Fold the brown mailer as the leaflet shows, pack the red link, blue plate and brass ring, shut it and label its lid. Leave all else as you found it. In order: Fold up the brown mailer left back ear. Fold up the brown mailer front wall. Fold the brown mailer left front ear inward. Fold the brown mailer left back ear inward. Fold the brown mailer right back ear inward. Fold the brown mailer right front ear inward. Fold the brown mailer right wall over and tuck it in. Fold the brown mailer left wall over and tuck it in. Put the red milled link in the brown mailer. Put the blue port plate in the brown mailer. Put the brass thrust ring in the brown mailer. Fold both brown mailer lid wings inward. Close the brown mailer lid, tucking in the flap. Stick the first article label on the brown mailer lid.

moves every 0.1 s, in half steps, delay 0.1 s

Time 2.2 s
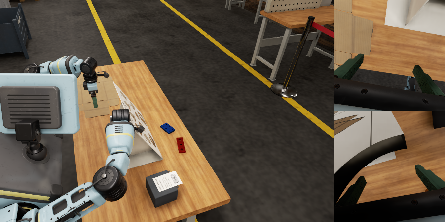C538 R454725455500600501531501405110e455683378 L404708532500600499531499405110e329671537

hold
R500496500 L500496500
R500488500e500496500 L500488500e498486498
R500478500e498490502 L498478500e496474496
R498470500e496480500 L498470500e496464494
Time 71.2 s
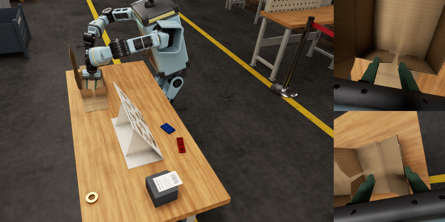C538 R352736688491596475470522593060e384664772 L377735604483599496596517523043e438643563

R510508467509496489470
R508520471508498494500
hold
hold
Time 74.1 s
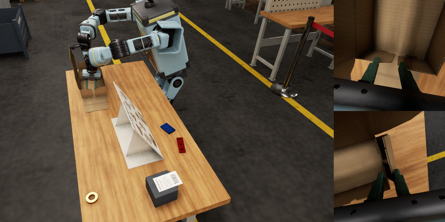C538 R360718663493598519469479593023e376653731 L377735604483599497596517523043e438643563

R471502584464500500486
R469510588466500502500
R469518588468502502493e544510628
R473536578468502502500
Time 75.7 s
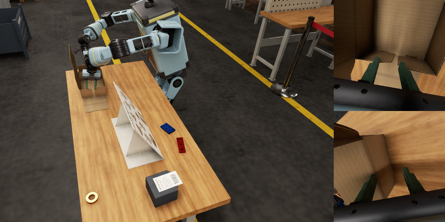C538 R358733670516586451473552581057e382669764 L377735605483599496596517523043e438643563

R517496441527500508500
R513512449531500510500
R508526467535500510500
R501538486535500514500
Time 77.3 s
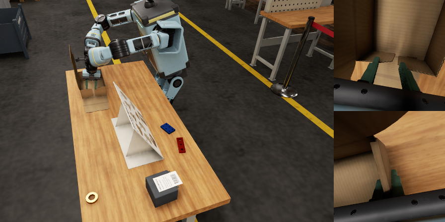C538 R355748659479598492468501595010e377666734 L377735605484599497596517523044e438643563

R494500502500502500495
R496500502500502500500
hold
R496500502500504500508
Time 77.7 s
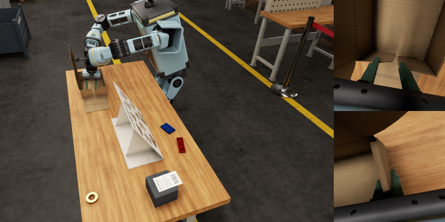C538 R355748659479597493467500594008e377666734 L377735605484599497596517523044e438643563

R494504500498504506500
R490508501495502518508
R488514499494502526508
R488520499494502526500
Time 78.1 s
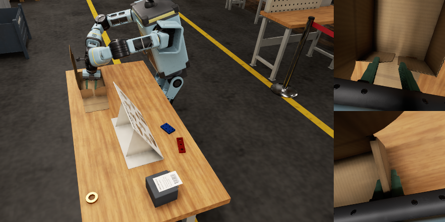C538 R355748659473596490468500595009e378666735 L377735605484599497596517523044e438643563

R492528498495502520508
R496538500
R500542502
R500540502500500504508
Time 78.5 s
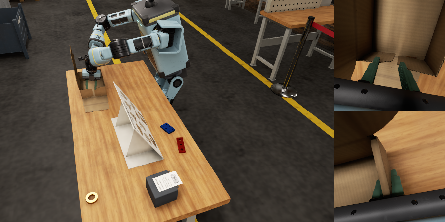C538 R353749658462591487469501595010e378668736 L377735605483599496596517523043e438643564

hold
hold
hold
hold
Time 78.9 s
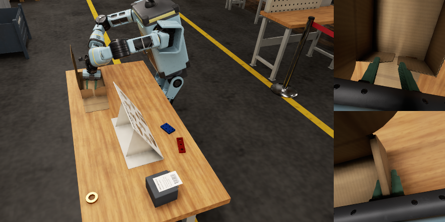C538 R353749658463592487469501595010e378668736 L377735605483599496596517523042e438644564

R496518496498496508490
R494504494498494508500 L510536493
R492500492 L513530487
L515522479500496492518
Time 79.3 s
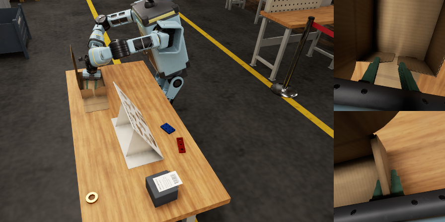C538 R353749658463592487468500595009e378668736 L377735605484599497596517523042e438644563

L517508485504484492500
R494500498 L518492495506472492527
R489502517 L514476503506466494500
R482506535 L514474503506464494508e504480498
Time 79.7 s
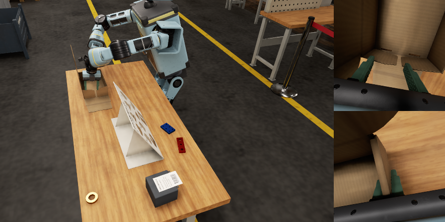C538 R353748657463591484463501593009e377667737 L379733601486599496593514534072e440643561

R486508539e500494526 L510478493506462496500
R488508537 L511488483504462496500
R491512523 L510496473504464496500
R499518510 L512506469506464496500
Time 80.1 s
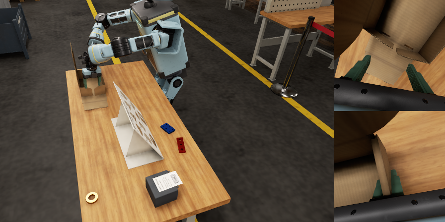C538 R350748664461591485467501594009e377665742 L381728600490599497580510559080e442639560

R500520504 L512512467506464498500
R500518504 L512516467506464498500
L512518471504464498500
L511518477504464496500
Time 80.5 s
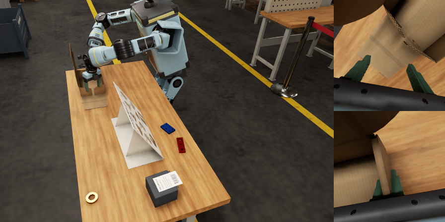C538 R350749665463592486467501594009e377665742 L384729593493600498561506579080e446640556

L509520481504464496500e506506496
L505522484504464498500e504506496
L505524486506464498500e506510496
L507526486506464498500
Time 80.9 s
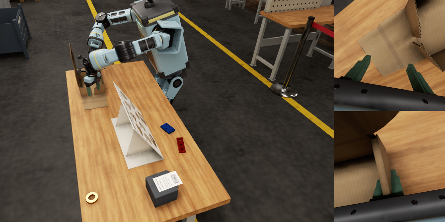C538 R350749665463592486467501594009e377665742 L386733588495600500537502593080e448642554

L505522484504464498500
L507528486504464496500
L503526484504464498500
L503524484504464498500
